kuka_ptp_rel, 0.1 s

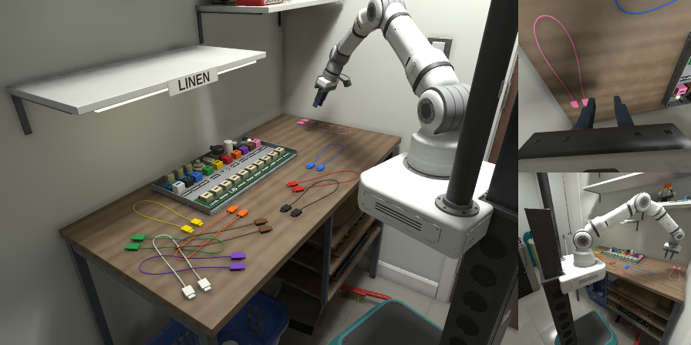R joints 25 55 72 26 45 -55, 735 -241 140, 31 19 -93, -24 96 12, 31. Torso joints 586. Base. Camera -374 918 651, 71 -53 -47, -61 -79 -4

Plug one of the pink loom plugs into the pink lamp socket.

PTP_REL {A1 -0.28, A2 3.94, A3 -5.19, A4 2.69, A5 -1.06, A6 -2.51}
